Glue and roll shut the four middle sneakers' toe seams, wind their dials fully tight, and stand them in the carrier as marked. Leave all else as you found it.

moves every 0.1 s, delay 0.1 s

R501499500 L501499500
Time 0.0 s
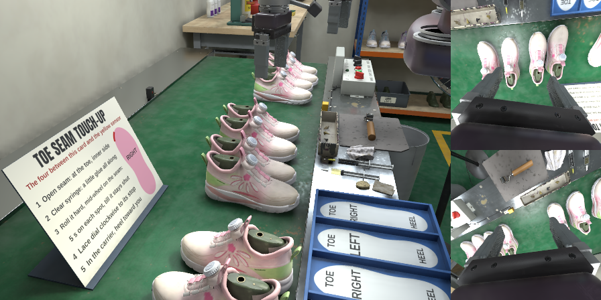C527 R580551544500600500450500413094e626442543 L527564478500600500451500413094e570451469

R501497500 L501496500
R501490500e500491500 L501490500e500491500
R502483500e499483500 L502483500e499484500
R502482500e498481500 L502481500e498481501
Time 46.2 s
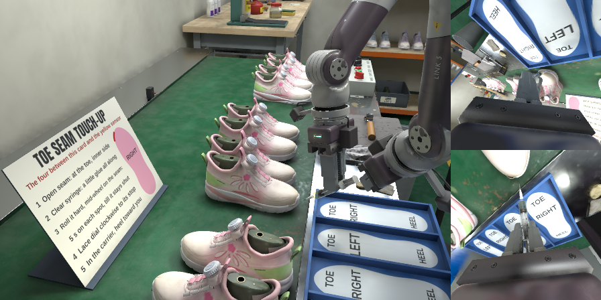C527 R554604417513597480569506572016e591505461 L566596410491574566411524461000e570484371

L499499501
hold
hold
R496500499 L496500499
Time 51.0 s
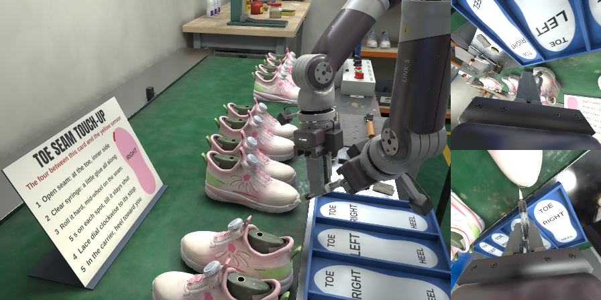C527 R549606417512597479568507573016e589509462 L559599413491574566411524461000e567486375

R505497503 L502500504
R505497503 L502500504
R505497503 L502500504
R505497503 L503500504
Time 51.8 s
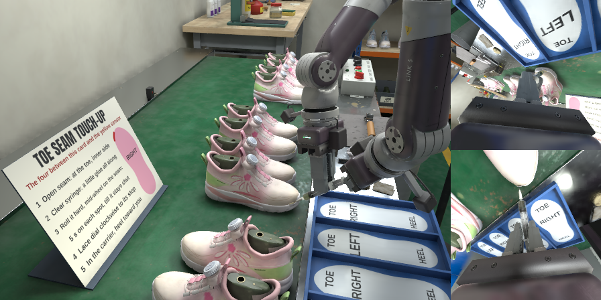C527 R551605419512597479568507572016e589506462 L561598414491574566411524461000e567485375

R505497503 L502500504
R505498503 L502501504
R505498503 L502501504
R505497504 L502500505
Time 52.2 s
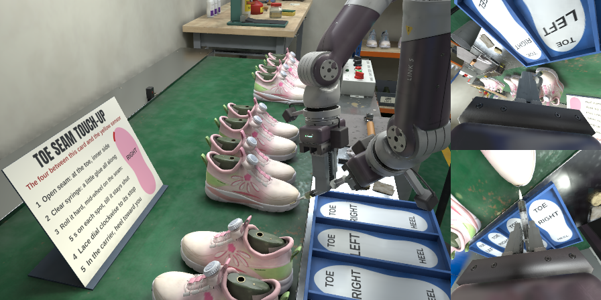C527 R552605420512597479568508573016e590505462 L562598415491574566411524461000e566486376

L501500505
R504497503 L501500505
R504498503
R504498503 L501501504
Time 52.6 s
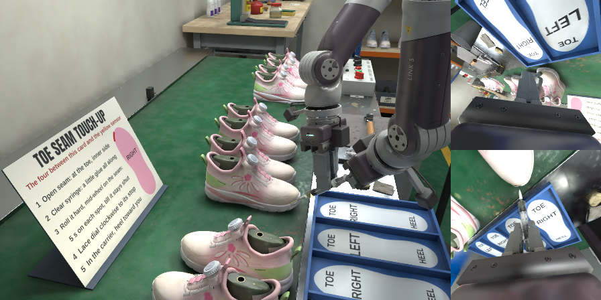C527 R553605421512597478568508573016e590504463 L563598416491574566411524461000e566485376

L501500503
L502498501
L504495499
L504496498
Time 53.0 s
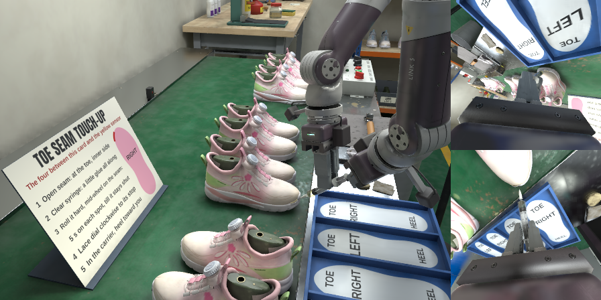C527 R553605421512597479569507572016e590503463 L563598416491574566411524461000e567485376

hold
hold
hold
hold
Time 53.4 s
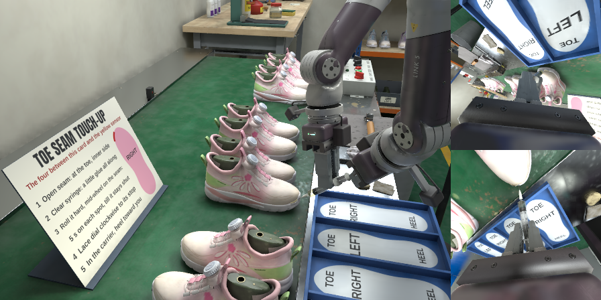C527 R553605421513597479569507572016e590503463 L564597416491574566411524460000e567484376

R503496499 L504494497
R505493498 L507488491
R509490498501499501500 L511480483
R513489501502498503500 L512474478
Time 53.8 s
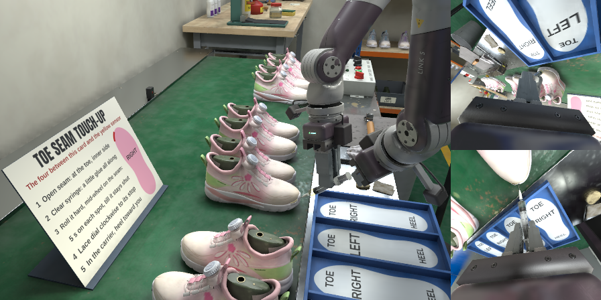C527 R554603420512597479569507572016e591500462 L565594413490574566411524460000e571480372

R518494513505495507500 L507471479499503501500
R521502527508493511500 L500473485498507504500
R523509541512490516500 L490482499496514509500
R524513548514488519500 L482491512494521513500
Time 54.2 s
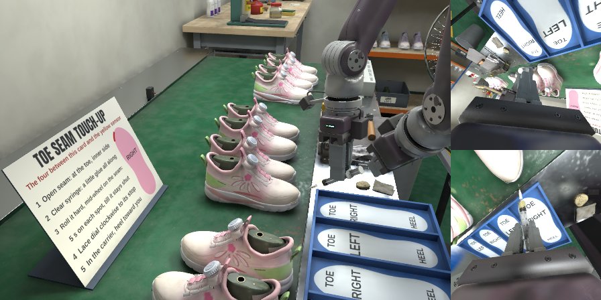C527 R561603428501599488562509578016e597490461 L567583405491575565408519466000e576469371

R525514547514488518500e529496504 L478499522493525515500e491496516
R525513542513488517500 L478503526493526516500
R517508529509492512500e529509509 L485503520495519512500
R508503514504497506500e507501499 L495501510498508506500e495501510
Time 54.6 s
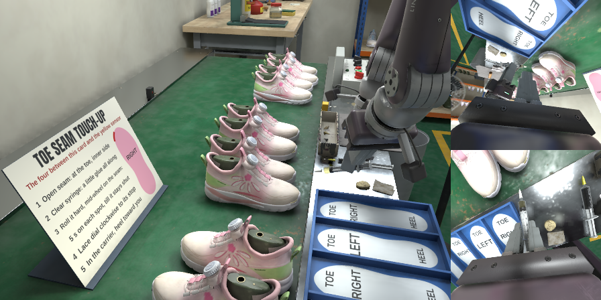C527 R571608446477597504545507589016e609491465 L558583414497580560400496500000e570468384

Re492496491 L500500502e499501501
Re489495489 L500500499500500501500e500501500
R502500502501499501500e493496493 L499499501500501501540
R510505518505495507500e511505502 L494501515498511507500e499500500
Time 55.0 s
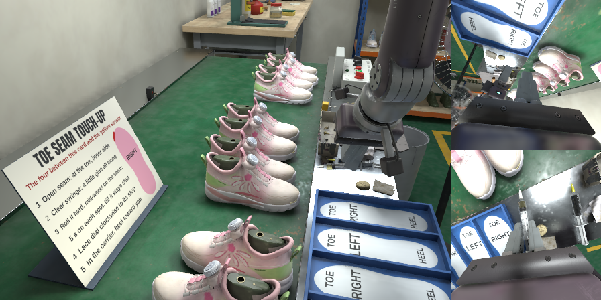C527 R571609448474596506544506589016e606489462 L557584415497580560400493504000e570468384

R519511535510492513500e528517511 L487503530495523514500e494502511
R519516537510491515500e531525512 L484505541494530518500e492502521
R515519529508492513500e522527506 L484504545494531519500e492502523
R510522517505495508500e509527499 L486504542495528517500e493502524
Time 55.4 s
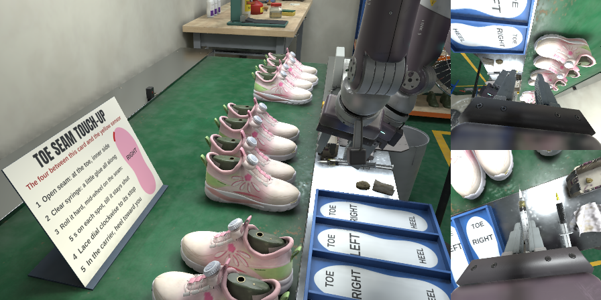C527 R578614460458590513534502594016e616497466 L552586427499583556410475536040e565470399

R505522507 L489504535496524515500e495501534
R502516502 L494503524497516510500e498502524
R502509501500500500514 L498500513499508505500
L501498505500503502500
